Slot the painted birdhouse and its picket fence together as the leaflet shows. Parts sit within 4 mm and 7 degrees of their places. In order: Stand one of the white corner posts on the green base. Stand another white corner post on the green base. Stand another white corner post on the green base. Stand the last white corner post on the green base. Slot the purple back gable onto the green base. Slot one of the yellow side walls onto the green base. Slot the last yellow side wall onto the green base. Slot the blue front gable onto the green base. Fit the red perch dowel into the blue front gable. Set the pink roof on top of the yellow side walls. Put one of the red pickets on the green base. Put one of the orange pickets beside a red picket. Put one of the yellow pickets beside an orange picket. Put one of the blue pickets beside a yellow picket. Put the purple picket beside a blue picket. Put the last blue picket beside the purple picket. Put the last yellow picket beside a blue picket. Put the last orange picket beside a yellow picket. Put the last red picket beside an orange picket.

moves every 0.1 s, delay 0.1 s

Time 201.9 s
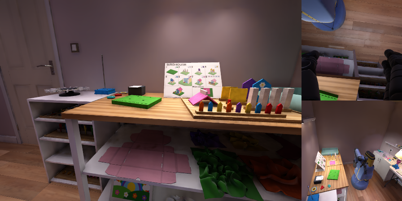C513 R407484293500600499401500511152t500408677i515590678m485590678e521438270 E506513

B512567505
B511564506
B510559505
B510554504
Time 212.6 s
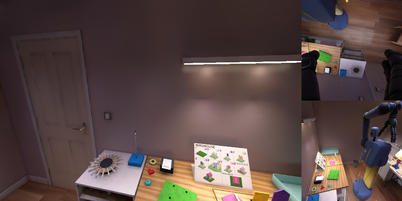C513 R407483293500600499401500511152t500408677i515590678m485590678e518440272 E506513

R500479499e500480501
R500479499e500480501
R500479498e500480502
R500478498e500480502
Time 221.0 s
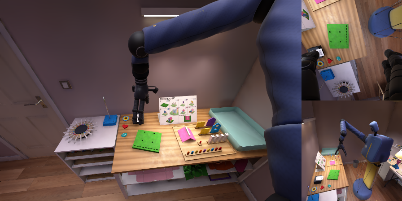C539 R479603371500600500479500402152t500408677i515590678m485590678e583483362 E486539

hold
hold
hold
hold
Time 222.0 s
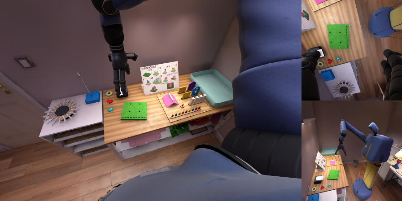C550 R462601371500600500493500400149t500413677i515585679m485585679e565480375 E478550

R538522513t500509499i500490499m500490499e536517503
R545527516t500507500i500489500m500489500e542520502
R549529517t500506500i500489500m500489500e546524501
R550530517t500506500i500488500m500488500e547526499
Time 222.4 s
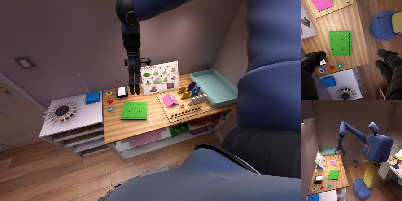C550 R479612377500600500493500400123t500425677i515571678m485571678e579487376 E478550

R550530518t500507500i500489500m500489500e547525496
R550530518t500507500i500489500m500489500e547526494
R550530517t500508500i500489500m500489500e546528493
R550530517t500508500i500488500m500488500e545528491
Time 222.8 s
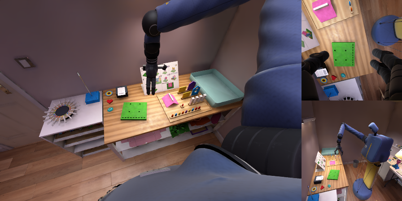C550 R501625386500600500493500400102t500433677i515558678m485558678e599497374 E478550

R550529518t500509500i500488500m500488500e543525488
R550529518t500509500i500488500m500488500e542524486
R550530518t500509500i500488500m500488500e541525485
R550530518t500509500i500488500m500488500e537526485
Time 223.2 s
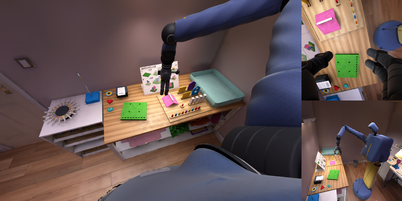C550 R523639394499600500493500400078t500443677i515544678m485544678e618508369 E478550

R551530519t500511500i500488500m500488500e537525483
R550529518t500511500i500487500m500487500e533524483
R550529518t500512500i500494500m500494500e532523482
R550529518t500512500i500494500m500494500e528523483
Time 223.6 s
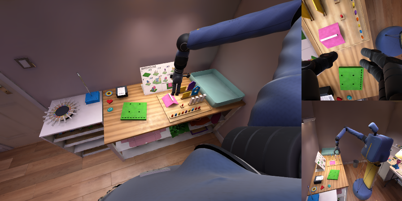C550 R546653403500600499493499400051t500456677i515529678m485529678e633519362 E478550

R551530519t500513500e526521483
R550529519t500505500i500498500m500498500e522521485
R549529518t500507498i500494498m500494498e518520487
R550530518t500504500i500499500m500499500e516518488
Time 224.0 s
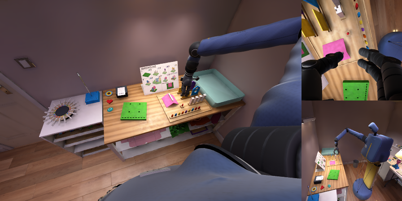C550 R568667412500600499493499400036t500468677i515526678m485526678e644528354 E478550

R550529519t500508498i500495499m500495499
R546526517t500513496i500492497m500492497e513523490
R541525514t500501500i500502500m500502500e512523491
R528522510e506520496
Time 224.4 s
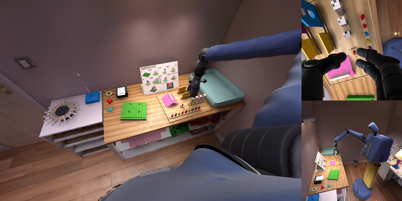C550 R590680420500600499493499400019t500478674i515519676m485519676e650536349 E478550

R514518505e500516501
R504510501e500512501
R500501500
hold
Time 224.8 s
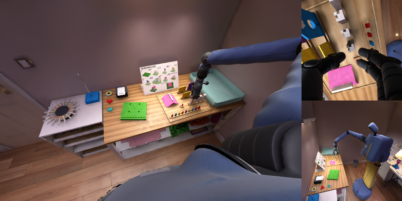C550 R596687422500600500493500400029t500473676i515525678m485525678e652543348 E478550

hold
hold
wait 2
R498498499
hold
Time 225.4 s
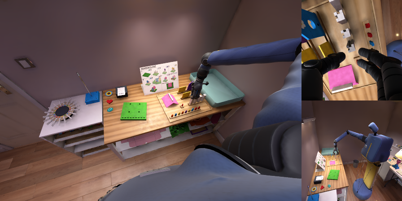C550 R596687422500600500493500400029t500473676i515525678m485525678e652543348 E478550

R499498499
hold
hold
R501507499500501501500e500508501
R503515500e499514502
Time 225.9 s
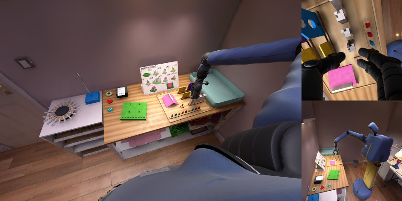C550 R596687422500600500493500400029t500473676i515525678m485525678e652543348 E478550

R503519500500501500500
R500517500
R499516499
R499514498
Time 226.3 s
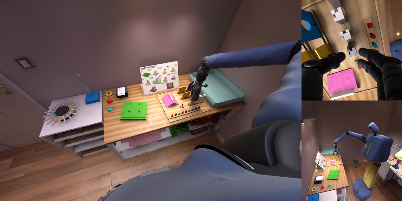C550 R596695423500600500491499400029t500473676i515525678m485525678e650547350 E478550

R500507498
hold
hold
Rt500503500i500497500m500497500
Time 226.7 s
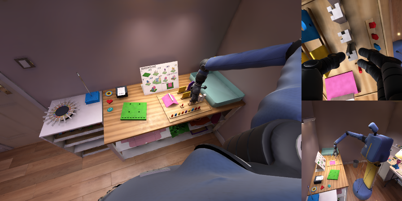C550 R597699423500600500491500400029t500473676i515525678m485525678e650549351 E478550

Rt500511500i500489500m500489500
hold
Rt500502500i500498500m500498500
Rt500505497i500496498m500497498
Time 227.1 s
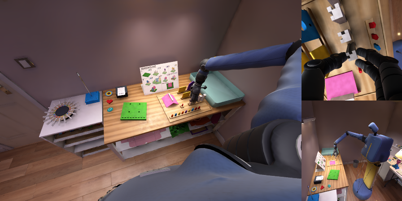C550 R597699423500600500491500400015t500480677i515519678m485518678e650549351 E478550

Rt500509496i500493497m500496498
Rt500510496i500492497m500494498
Ri500491497m500495498
Rt500508497i500490497m500496499
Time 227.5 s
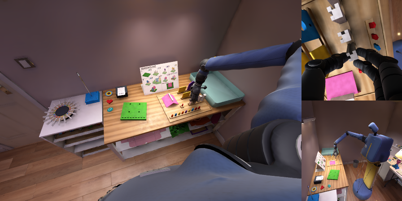C550 R597699423500600500491500400011t500483675i515519678m485514676e650549351 E478550

Ri500489497
hold
R499496499
R499486499
R498474498
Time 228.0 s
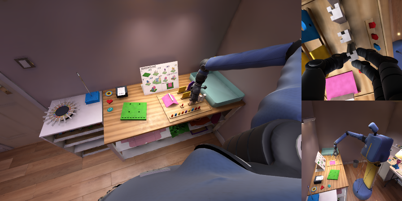C550 R596699423500600500491500400009t500483675i515519678m485510675e650549351 E478550

R489462497
R476458495500501500500i500488496
R459463493500503500500e496507505
R444471491499504499500
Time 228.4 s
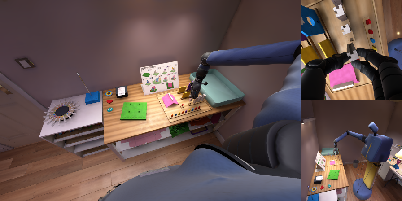C550 R591685422499600501491501400009t500483675i515519678m485510675e652545347 E478550

R435479489498505499500
R433483490499505500500
R434485489499505500500e467493530
R436486488499505500500e463491531
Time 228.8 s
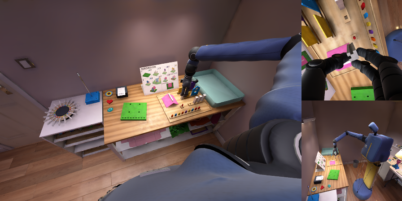C550 R566676418500600500484500401009t500483675i515519678m485510675e644547356 E478550

R435487488499505500500e458491532
R436490488499505500500e456493531
R434492489499505500500e455496530
R435495489499505501500e452500528
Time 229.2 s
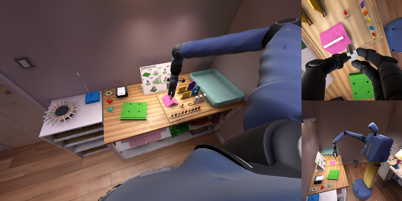C550 R538670414501600499476499403009t500483675i515519678m485510675e627542370 E478550

R434499489499505501500
R435501489499505500500
R435504489499505500500e447509523
R435507489500505501500e446508521
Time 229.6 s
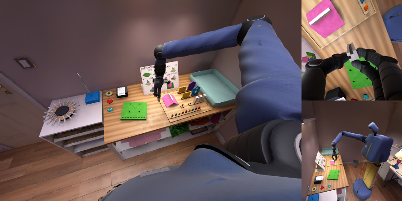C550 R510671409501600497469497405009t500483675i515519678m485510675e605543382 E478550

R436509489500504501500t500507498i500487495e446510518
R436510489500505501500e443512515
R437515488499505500500e442518513
R437513490499505500500e442519510
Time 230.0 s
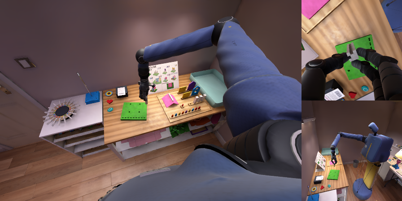C550 R482675405500600496462497408009t500483675i515519678m485510675e580546391 E478550

R437513490500504501500e443516507
R440516489501503501500e444516504
R449513491501502501500
R462514492
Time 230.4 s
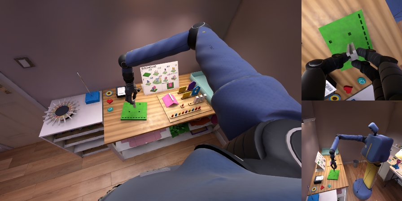C550 R455682401500600495456496410009t500483676i515519678m485510675e554553394 E478550

R479515495
R493513499
R500508499
hold
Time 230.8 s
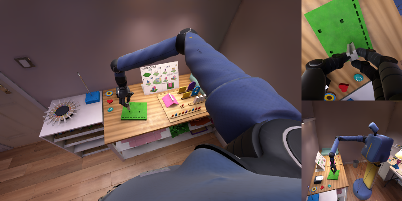C550 R445689400500600495455496411009t500483676i515519678m485510675e544558394 E478550

hold
hold
R497509498
R496518497
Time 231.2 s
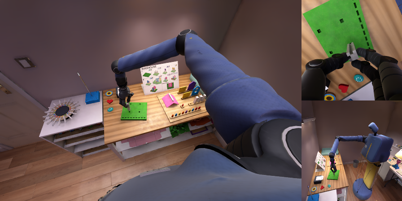C550 R445690400499600495455496411009t500483676i515519678m485510675e544559394 E478550

R498515497
R499505499
R500501500
R500501499
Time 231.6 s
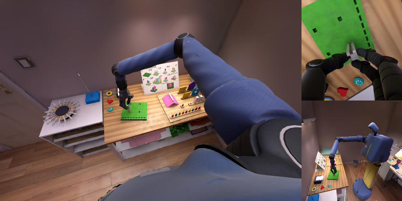C550 R444696399499600495455495411009t500483676i515519678m485510675e542563393 E478550

R500501498
R499501499
hold
hold
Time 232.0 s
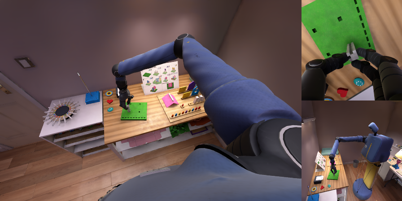C550 R444697399499600495455496411009t500483676i515519678m485510675e542564393 E478550

hold
hold
R500499498
hold
R500499498
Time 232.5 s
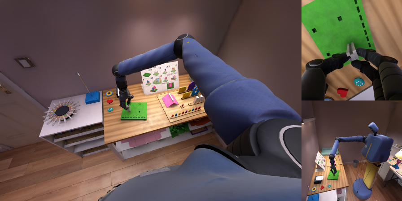C550 R444697399499600495455496411009t500483676i515519678m485510675e542564393 E478550

hold
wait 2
R500503499
R500507499t500506498i500489496m500499500
R500506498t500502500i500496499
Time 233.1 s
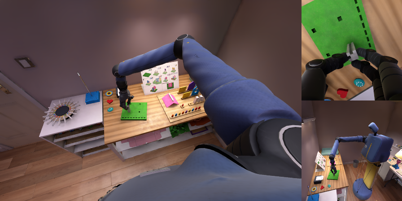C550 R444698399499600495455496411009t500483676i515519678m485510675e542564393 E478550

Rt500499500i500501500m500501500
Rt500498500i500502500m500503500
Rt500497500i500503500m500505500
Rt500496500i500504500m500505501
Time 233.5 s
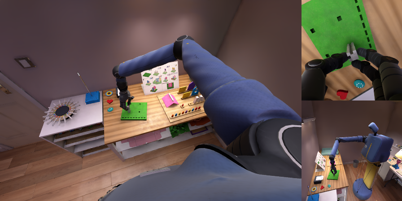C550 R444699399499600495455496411012t500481676i515521678m485511675e542565393 E478550

Rt500492500i500506500m500510502
Rt500494500i500503500m500510502
Rm500509502
Rm500506502
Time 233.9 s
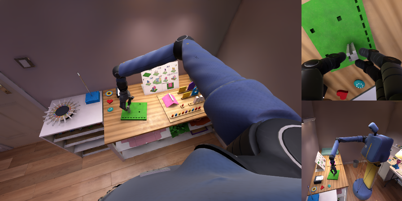C550 R444699399499600495455496411027t500474676i515526678m485520677e542565393 E478550

Rm500504501
hold
hold
R499486499
R502475499e503484502
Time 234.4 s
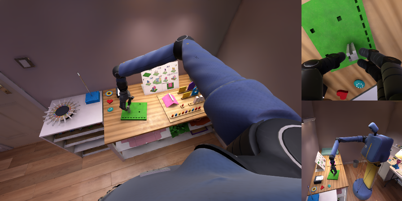C550 R444699399499600495455496411029t500474676i515526678m485525678e542565393 E478550

R517474502
R534481504500499500500
R551489507500498500500
R560495509500497499500
